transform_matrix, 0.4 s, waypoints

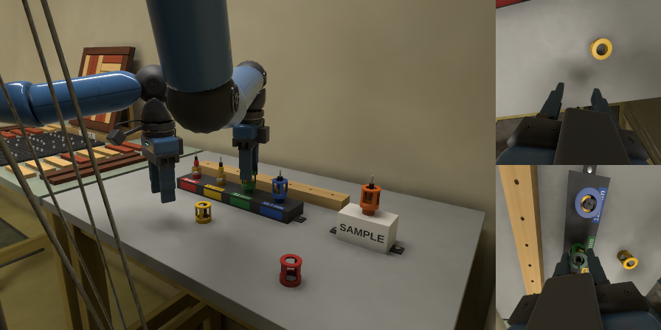R 469 -27 934, 0 0 -100, -95 -32 0, 34. L 270 51 927, 0 0 -100, -35 -94 0, 54. Base. Camera -167 -515 1203, 76 58 -30, 61 -79 0
right matrix: 0.322 -0.947 -0.002 0.469 -0.947 -0.322 -0.002 -0.027 0.001 0.002 -1.000 0.934; gripper: 0.034
left matrix: 0.938 -0.347 0.001 0.270 -0.347 -0.938 -0.001 0.051 0.001 0.000 -1.000 0.927; gripper: 0.054
base: 0.000 0.000 0.000

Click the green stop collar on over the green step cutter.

right matrix: 0.322 -0.947 -0.001 0.469 -0.947 -0.322 -0.001 -0.027 0.001 0.001 -1.000 0.941; gripper: 0.000
left matrix: 0.938 -0.347 0.002 0.270 -0.347 -0.938 -0.001 0.051 0.002 0.000 -1.000 0.927
